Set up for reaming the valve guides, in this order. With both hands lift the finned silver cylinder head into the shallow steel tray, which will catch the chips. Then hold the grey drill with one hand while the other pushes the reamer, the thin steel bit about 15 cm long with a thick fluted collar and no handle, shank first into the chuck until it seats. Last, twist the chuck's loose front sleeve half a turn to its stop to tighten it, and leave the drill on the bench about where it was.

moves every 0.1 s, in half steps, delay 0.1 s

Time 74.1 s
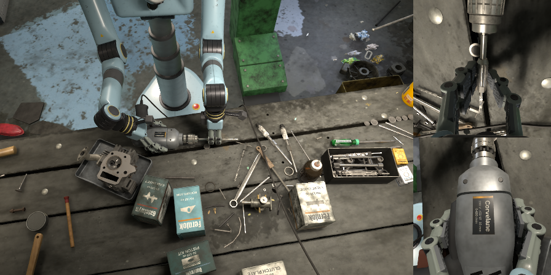C564 R458751369568573502499504400081e407722446 L505747367500599483501517599016e502724450

L496500499
L496500501
L498500500
hold
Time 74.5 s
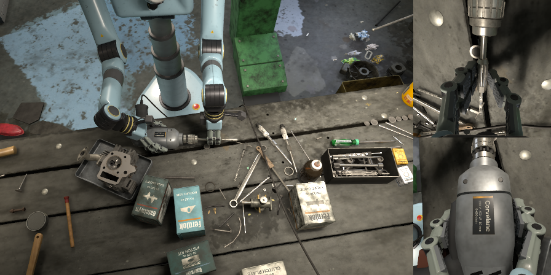C564 R458751369568573502499504400081e407722446 L504747367500599483501517599016e502724450

L500500500
L500500502
hold
L499498502
hold
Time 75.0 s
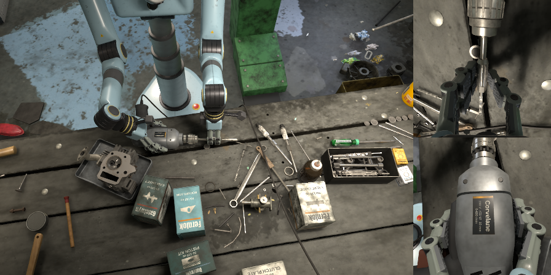C564 R458751369568573502499504400081e407722446 L504748367500599483501517598016e502724450

L498498500
hold
L494498499
L490500500
R500498500 L500498500500500500500
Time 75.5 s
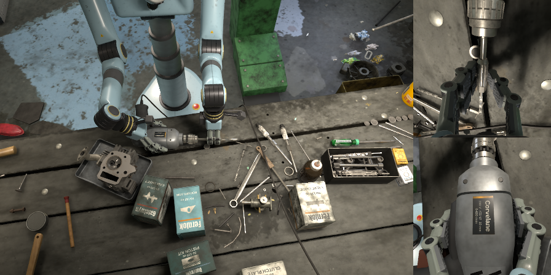C564 R457751369568573502499504400081e407722446 L504747367501599483501517599016e501724450

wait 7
L500500500
hold
hold
L496498501
